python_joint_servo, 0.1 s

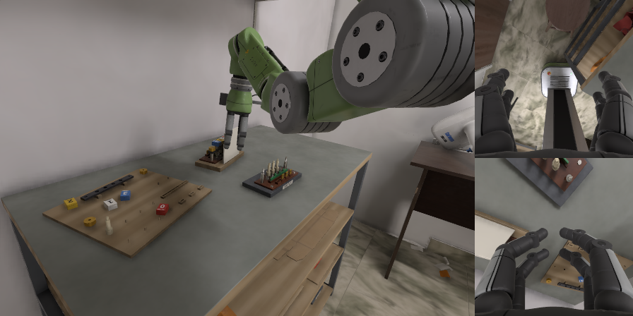R joints 63 -7 60 60 126 148 -41, 298 -570 128, 8 4 -100, -19 98 2, 16, tips 18 -16 146, 18 16 146, -18 16 147, -18 -16 147. L joints -18 -22 85 55 108 161 -144, 453 79 190, 0 0 -100, 0 -100 0, 126, tips 18 74 147, 18 -74 147, -18 -74 147, -18 74 147. Torso joints 809. Base. Camera 190 102 357, 13 -92 -37, -99 -16 6
right.servo_j([1.097, -0.128, 1.044, 1.053, 2.194, 2.578, -0.722])
right.gripper.move(0.016)
right.move_thumb(0.018, -0.016, 0.146)
right.move_index(0.018, 0.016, 0.146)
right.move_middle(-0.018, 0.016, 0.147)
right.move_ring(-0.018, -0.016, 0.147)
left.servo_j([-0.307, -0.390, 1.479, 0.960, 1.887, 2.816, -2.517])
left.gripper.move(0.126)
left.move_thumb(0.018, 0.074, 0.147)
left.move_index(0.018, -0.074, 0.147)
left.move_middle(-0.018, -0.074, 0.147)
left.move_ring(-0.018, 0.074, 0.147)
torso.move(0.809)
base.move(0.000, 0.000, 0.000)

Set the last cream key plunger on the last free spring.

right.servo_j([0.940, -0.139, 1.017, 1.116, 2.190, 2.590, -0.579])
right.gripper.move(0.017)
right.move_thumb(0.018, -0.017, 0.147)
right.move_ring(-0.018, -0.015, 0.147)
left.servo_j([-0.307, -0.393, 1.481, 0.962, 1.887, 2.817, -2.517])
